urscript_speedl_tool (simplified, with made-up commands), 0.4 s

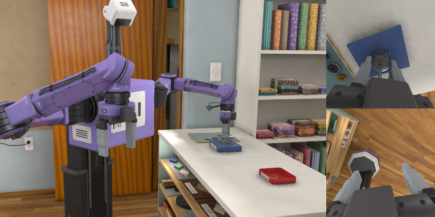R -120 274 953, 0 100 0, -61 0 -80, 94. L 317 431 1756, 0 100 0, -34 0 -94, 41. Base. Camera 506, 0 17 99, 100 -1 0

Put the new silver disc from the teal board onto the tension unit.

right: speedl(in_tool([0.000, 0.000, 0.000, 0.00, 0.00, 0.00]), a=5)
right: rq_move(0)
left: speedl(in_tool([0.000, 0.000, 0.002, 0.00, 0.00, 0.00]), a=5)
left: rq_move(169)
set_base([0.000, 0.000, 0.000])
